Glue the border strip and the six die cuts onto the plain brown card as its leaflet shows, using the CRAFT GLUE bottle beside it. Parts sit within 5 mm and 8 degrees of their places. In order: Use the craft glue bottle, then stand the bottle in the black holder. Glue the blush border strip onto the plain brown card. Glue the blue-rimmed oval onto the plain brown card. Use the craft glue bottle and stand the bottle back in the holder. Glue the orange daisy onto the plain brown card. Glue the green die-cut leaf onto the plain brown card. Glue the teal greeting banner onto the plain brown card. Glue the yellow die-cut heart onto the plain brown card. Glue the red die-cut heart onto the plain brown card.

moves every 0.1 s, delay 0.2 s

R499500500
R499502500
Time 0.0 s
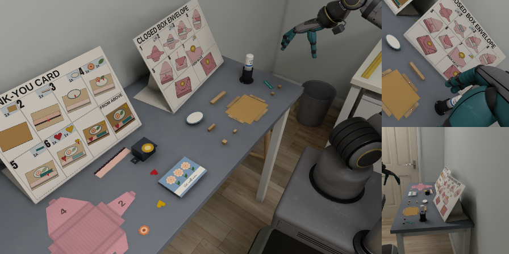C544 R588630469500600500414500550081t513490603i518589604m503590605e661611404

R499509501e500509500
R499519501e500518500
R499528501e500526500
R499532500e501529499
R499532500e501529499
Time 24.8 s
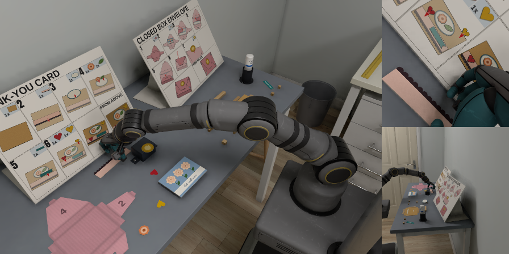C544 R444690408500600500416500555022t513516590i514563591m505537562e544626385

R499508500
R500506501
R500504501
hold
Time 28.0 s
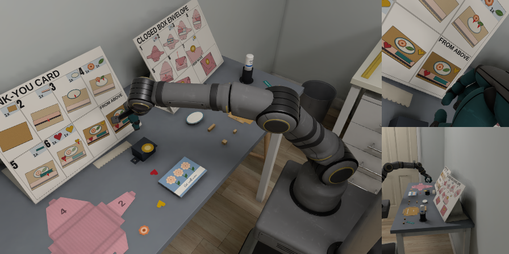C544 R462663418499600500456500590003t515527590i515548592m505537561e553616380

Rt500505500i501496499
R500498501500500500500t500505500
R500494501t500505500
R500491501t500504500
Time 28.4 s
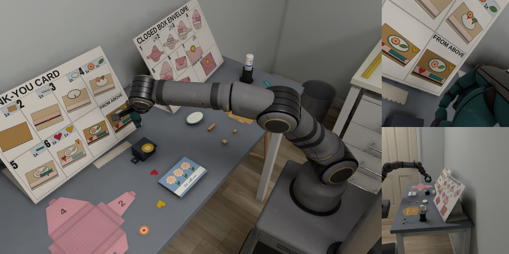C544 R463662418500600500458500591000t515531591i516543592m505537562e553615380

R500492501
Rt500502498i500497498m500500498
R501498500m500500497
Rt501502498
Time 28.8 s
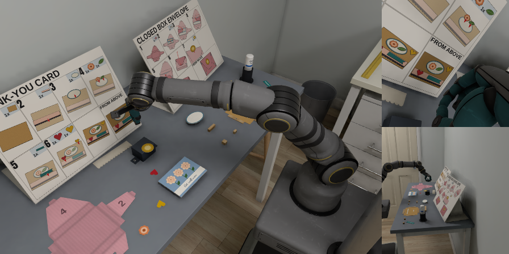C544 R463660418500600500458500591000t514534591i516543592m505537562e553615380

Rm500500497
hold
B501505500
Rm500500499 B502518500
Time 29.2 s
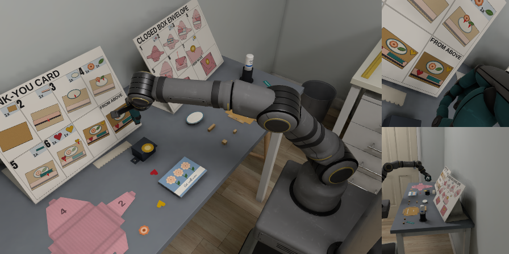C544 R463660418500600500458500591000t515533590i516542591m506537559e554615380

B504533500
Rt500501499 B506546500
B507554500
B507557500
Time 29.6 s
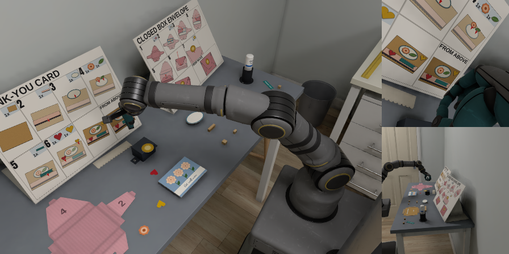C544 R457660411500600500458500591000t515533590i516542591m506537558e549615375

B507555500
B506548500
B504535500
B502520500
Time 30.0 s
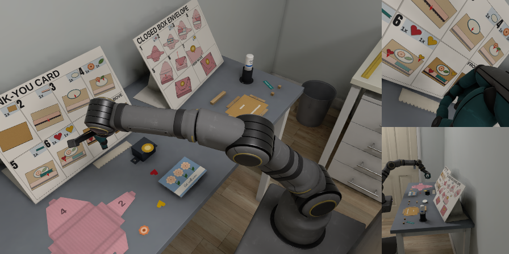C544 R443660392500600500458500591000t514533590i516542591m506537557e535615356

Ri500499499
hold
hold
hold
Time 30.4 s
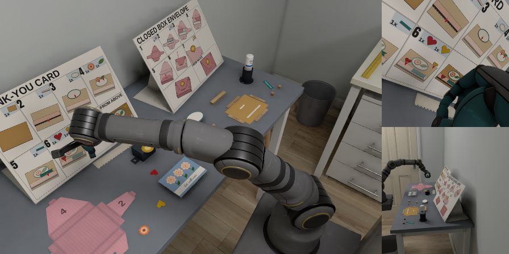C544 R439660386500600500458500591000t514533590i516542591m506537557e529615348

hold
R500500501
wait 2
R499503505500491500500t500501500i501500500
R498508510500480500500t500496500i499505501m500500502
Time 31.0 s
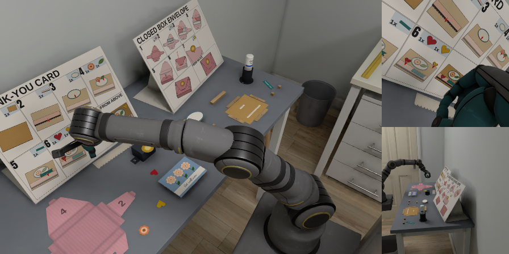C544 R439660386500600500458500591000t514533590i516542591m506537557e529615348

R496516517500468500500t500492501i499511501m500500504
R495523521500460500500t500491501i498512500m500500505
R494527521499459501500t500493500
R495529520499460501500t500497500i499503500
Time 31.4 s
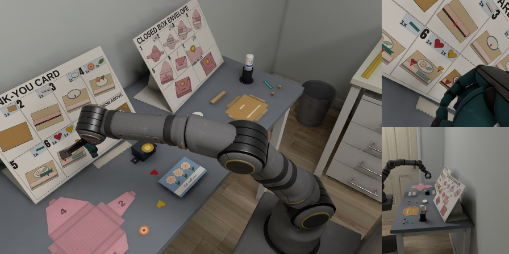C544 R438663388501600500442500582000t514530590i516547592m506537559e531613351

R495529519500463501500
R495531518500465501500
R495532517500466501500
R495532517499467501500
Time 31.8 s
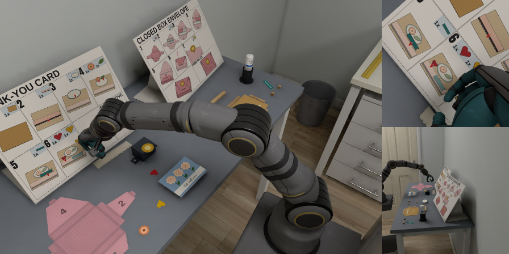C544 R436672395501600500412501547010t514523591i514555592m506537563e533612361

R496532517499469501500
R496530515499473501500
R498522510499482501500
R499511505
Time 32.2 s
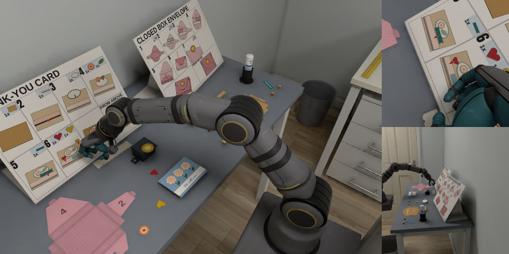C544 R434683400501600500401501510010t514523591i514555592m506537563e531618374

R500503502
hold
hold
R503492506
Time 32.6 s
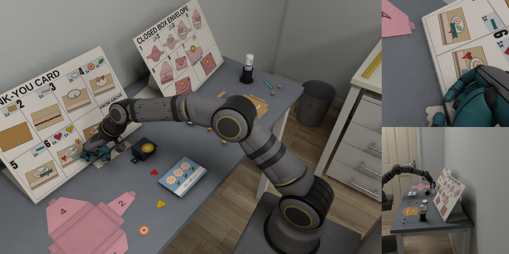C544 R433689403500600500400500494010t514523591i514555592m506537563e530623380

R507482514500499500500
R513470524
R517462532
R520458537
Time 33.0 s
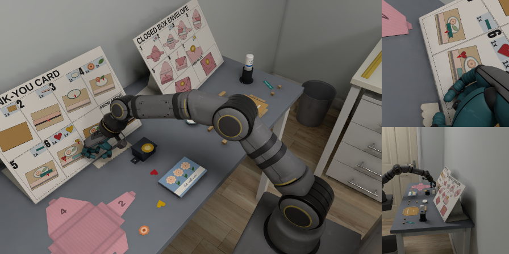C544 R434686405500600500400500494010t514523591i514555592m506537563e531622381

R520458538
R518465533
R514474526
R509485516
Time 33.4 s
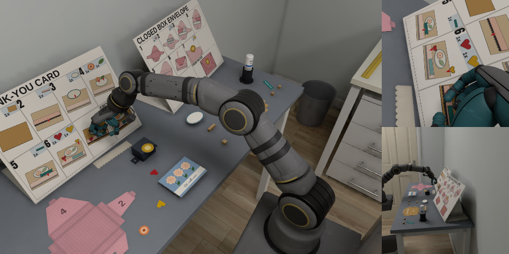C544 R440672417500600500400500494010t514523591i514555592m506537563e534621384

hold
R502498503
hold
hold
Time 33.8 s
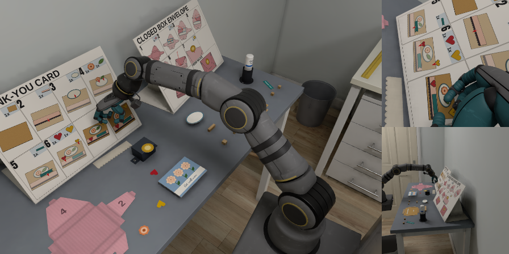C544 R443667423500600500400500494010t514523591i514555592m506537563e535621386

hold
R496506493t500499500i500502500
R492514485500499500500
R486525474
R482534467500498500500t500499500
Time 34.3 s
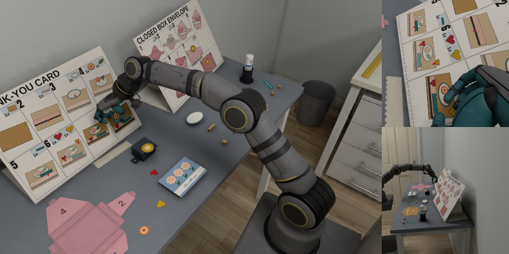C544 R443667422500600500400500494010t514523591i514555592m506537563e535621386

R480540464500498500500
R481541464500497500500
R484536470
R488529477
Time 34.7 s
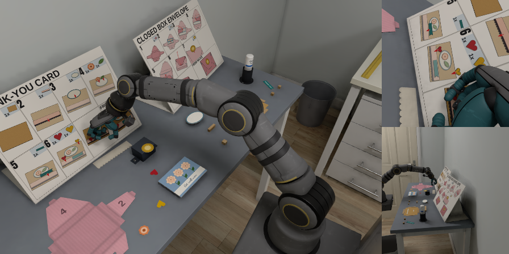C544 R438678412500600500400500492012t514522591i514557592m506537563e533622384

R493517486500499501500
hold
hold
hold
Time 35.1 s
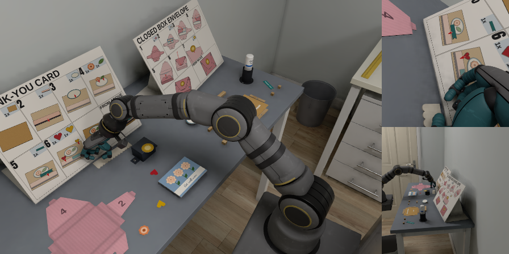C544 R433688404500600500401500490012t514522591i514557592m506537563e530624382

hold
R503490506
R506480512
R510466521
R513458529
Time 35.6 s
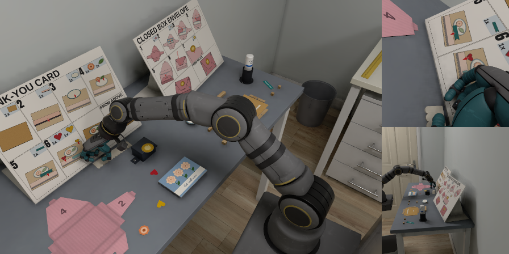C544 R433688403500600500401500489012t514522591i514557592m506537563e530623382

R517454536
R519457540
R518468537
R515479531
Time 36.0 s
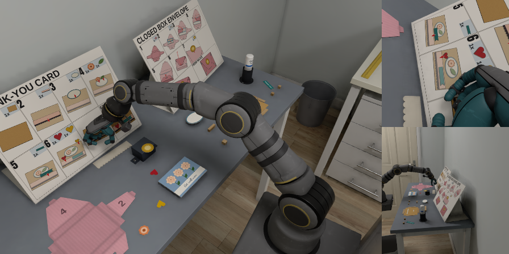C544 R437676412500600500401500489012t514522591i514557592m506537563e533622384

R509490520
hold
hold
hold
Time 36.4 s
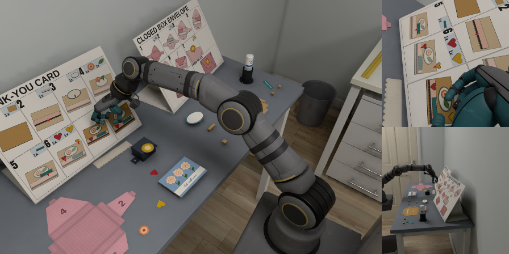C544 R442667423500600500401500489012t514522591i514557592m506537563e534624388

hold
R496503491t500501500i500499500
R492508481
R486520469
R483531463
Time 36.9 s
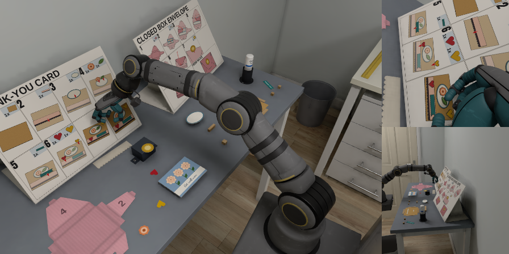C544 R442667423500600500401500489012t514522591i514557592m506537563e534624388

R483541461
R484544464
R488540471
R491533479
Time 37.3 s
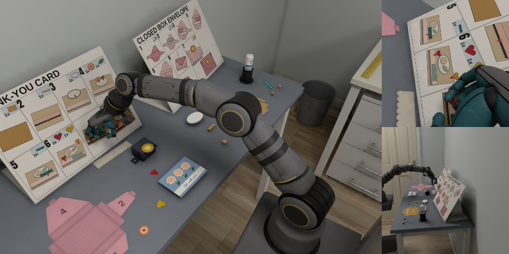C544 R437676412500600500401500489011t514523591i514556592m506537563e533622384

R495520488
hold
R500503499
hold
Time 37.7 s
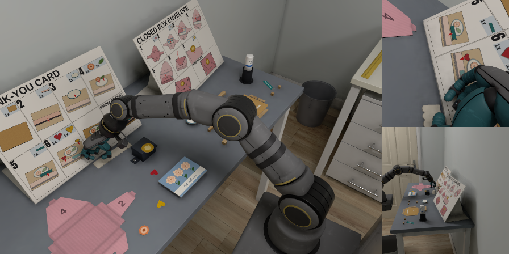C544 R433688403500600500401500489011t514523591i514556592m506537563e530623382

hold
hold
R503490506
R505479512
R510466521
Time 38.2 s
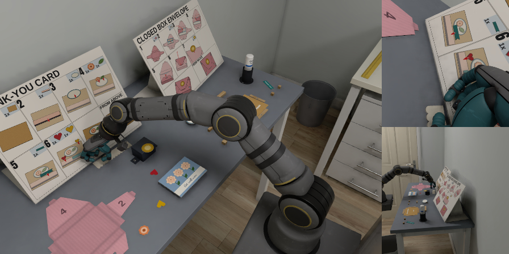C544 R433689403500600500401500489011t514523591i514556592m506537563e530623382

R513458529
R517454536
R518457539
R517468537
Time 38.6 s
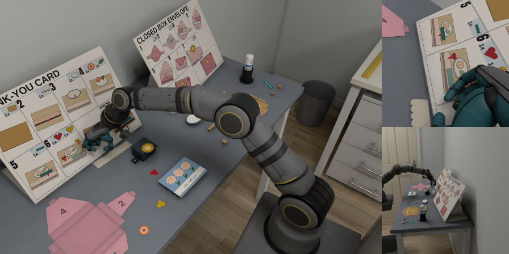C544 R435680409500600500401500489011t514523591i514556592m506537563e532622383

R515479531
R510489520
R505495510
hold
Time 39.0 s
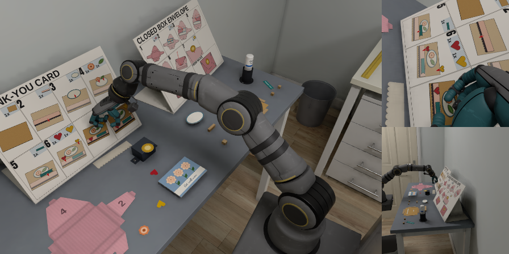C544 R441668421500600500401500489011t514523591i514556592m506537563e534624387

hold
hold
R496504491
R491509481
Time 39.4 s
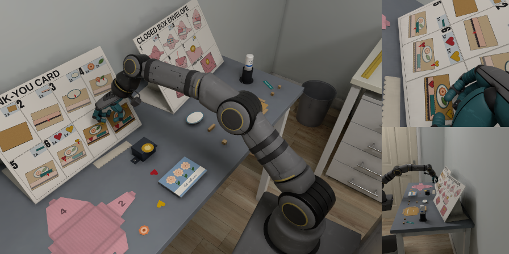C544 R442667424500600500401500489011t514523591i514556592m506537563e534624388

R486520469
R483531463
R483541461
R484545464
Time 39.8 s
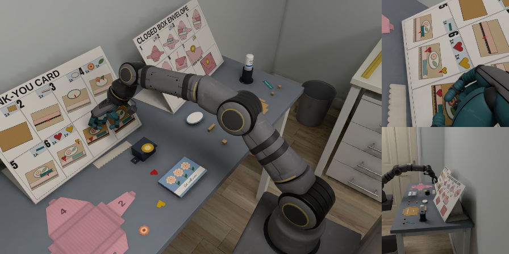C544 R439671417500600500401500489011t514523591i514556592m506537563e534623386

R487541471
R491533480
R495520488
hold
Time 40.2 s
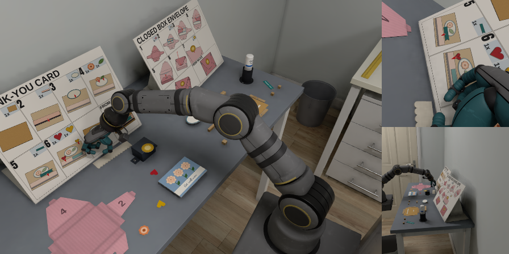C544 R434685405500600500401500489011t514523591i514556592m506537563e531623383

hold
hold
hold
R503490506
R505479512
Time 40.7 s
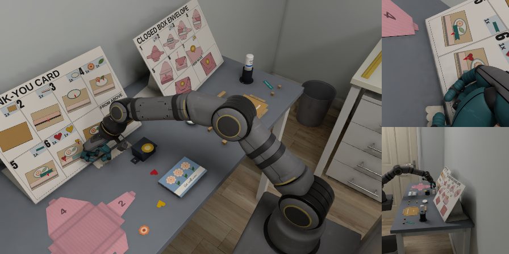C544 R433689403500600500401500489011t514523591i514556592m506537563e530624382

R510466521
R513458529
R517455536
R518457540
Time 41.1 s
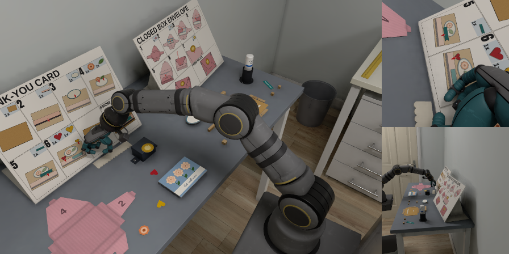C544 R435682407500600500401500489011t514523591i514556592m506537563e531623383

R517468537
R515479531
R510489520
hold
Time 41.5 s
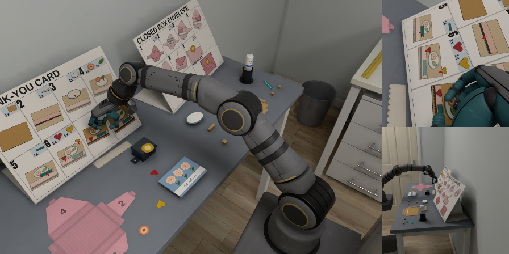C544 R440669420500600500401500489011t514523591i514556592m506537563e534623386

hold
hold
hold
R496504491
R491509481
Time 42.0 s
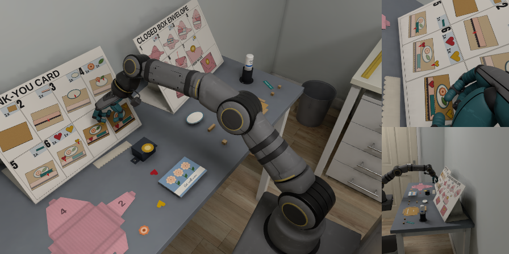C544 R442667424500600500401500489011t514523591i514556592m506537563e534624388

R486520469
R483531463
R483541462
R484545464
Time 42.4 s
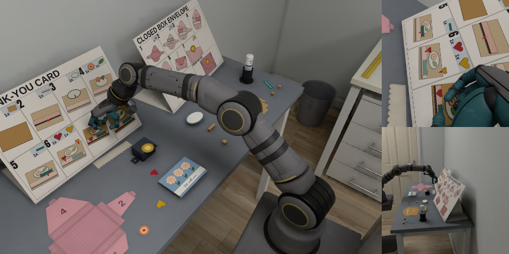C544 R439671417500600500401500489011t514523591i514556592m506537563e534623386

R487541471
R491533479
R495520488
hold
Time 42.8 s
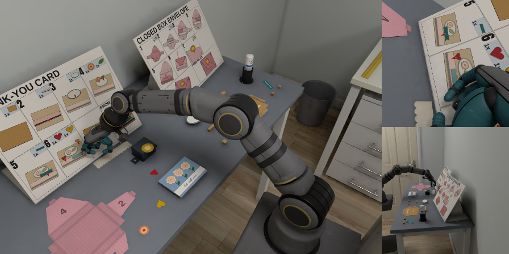C544 R434685405500600500401500489011t514523591i514556592m506537563e531623383

hold
hold
hold
R503490506
R506479512
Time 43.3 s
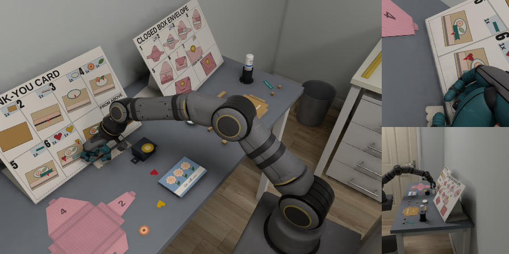C544 R433689403500600500401500489011t514523591i514556592m506537563e530624382

R510466521
R513458529
R516455536
R519457540
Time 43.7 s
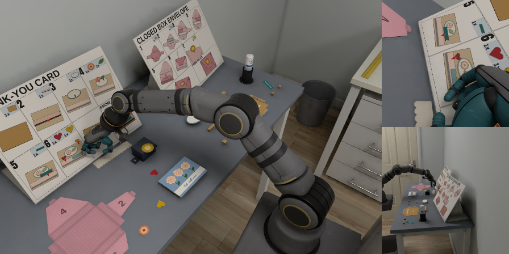C544 R435682407500600500401500489011t514523591i514556592m506537563e532623383

R518467537
R515479531
R509490520
R504496510
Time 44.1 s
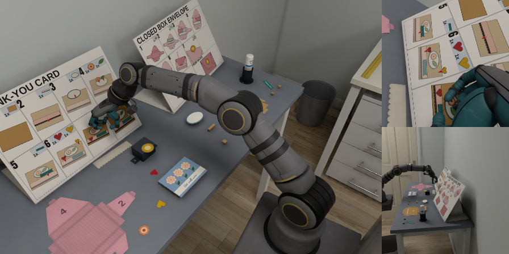C544 R440668420500600500401500489011t514523591i514556592m506537563e534623386

hold
R501499501
hold
hold
R501499498500505499500t499494500i499506500
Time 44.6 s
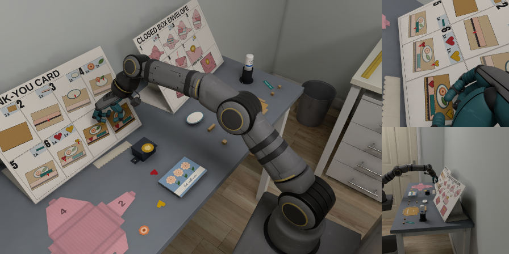C544 R442667424500600500401500489011t514523591i514556592m506537563e534625388

R502498495500510499500t499489501i499511500
R503498492499514499500t499487503i499516504
R503501491499517499500t499485508i499517510
R503505490499519499500t499485512i499513513
R503509489499521498500t501489509i500506508
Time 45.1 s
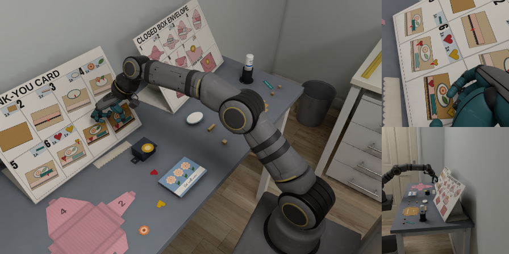C544 R442666422501600499400501498026t513514592i513567593m506537563e535621386

R504513488499522498500t501493505i500503503
R504516488499522498500t500498501
R504518489500521498500t499499501i500501500
R504519489500520498500
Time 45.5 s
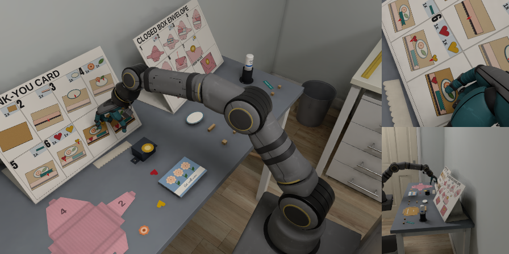C544 R443669419502600498402503522048t514498604i513580605m506537563e537615379

R504520490500519498500
R504521491500519499500
R503522492500517499500
R503522492500516499500
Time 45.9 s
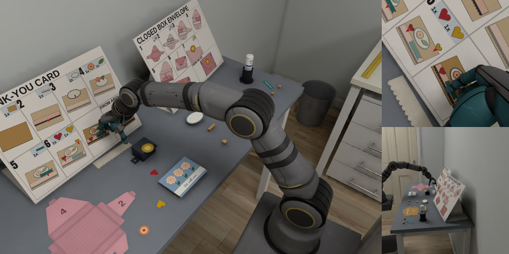C544 R445676415504600497410505544050t512497605i512581605m506537563e537613373

R502523493500514498500
R502521494500512498500
R501515496500508499500
hold
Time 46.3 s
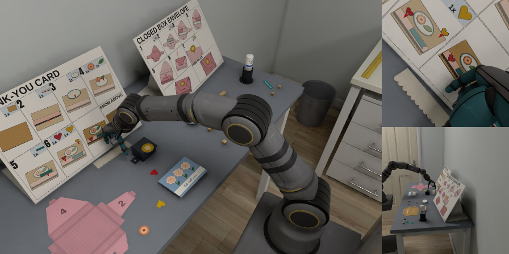C544 R446683412504600496421506561050t512497605i512581605m506537563e534613367

hold
hold
hold
R498505502
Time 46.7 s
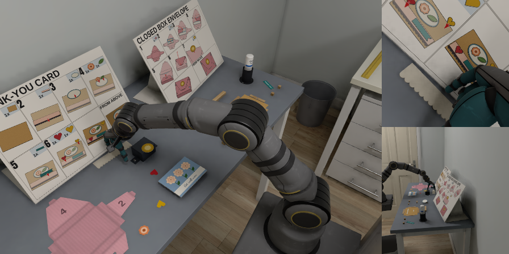C544 R446687411505600495425507566050t512497605i512581605m506537563e532614366

R496510503
R496513504
R498511502
R502506499
R505503496
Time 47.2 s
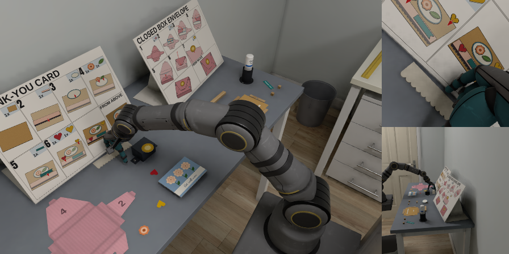C544 R445690411505600495425507566050t512497605i512581605m506537563e531615366

R508501494
R508500493
R509500492
R508499493t500501499i500498498
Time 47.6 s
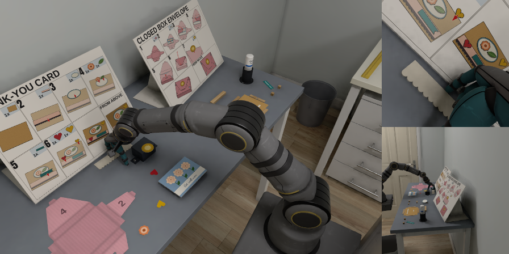C544 R446692411505600495425507566050t512497605i512582605m506537563e531615366

R505495496t500504496i500491490
R501491500t500509490i500488487
R498491503t500511487i500490489
R497494505501500501500t500510490i501492495
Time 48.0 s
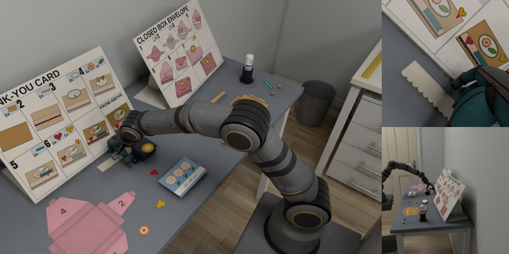C544 R449691408505600495425507566045t513499604i512577602m506537563e533612364

R497498506502500502500t501509494i501497498
R497499507t500503498i500497500
R498499506502500502500t500501499i500499500
R498499507502500502500t500503499i500496499m500500499
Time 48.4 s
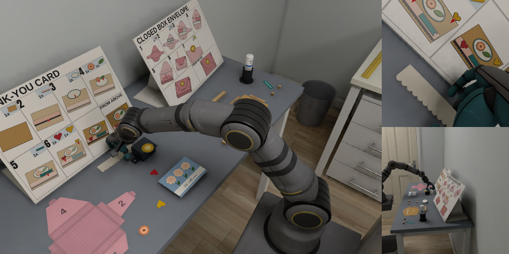C544 R448689409504600496425505566026t513512591i513565592m506537563e534612364

R498499506502500502500t500501500i500499500
R498499506502500502500t500502500i500497500
R498500504t501506499i501494498m500500498
Rt501500500i500501500m500500501
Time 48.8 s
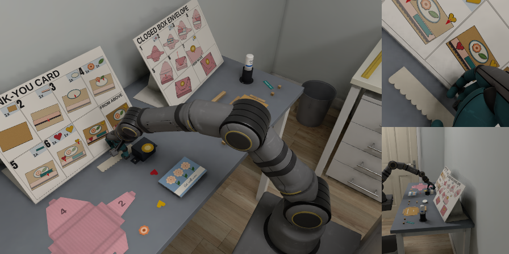C544 R447689411502600499425502566022t513515590i514562591m506537562e533613364

R499500501t500499500
hold
hold
hold
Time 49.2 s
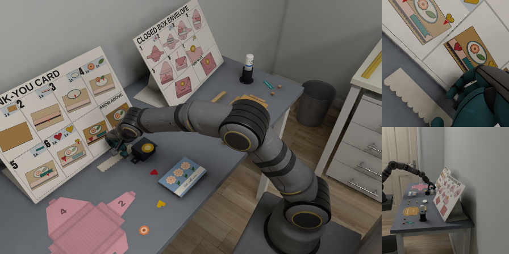C544 R446689412500600500425501566020t514517590i514562591m506537562e533613364

R497509500
R493517499
R493519499
R496514500
R499509501500499501500
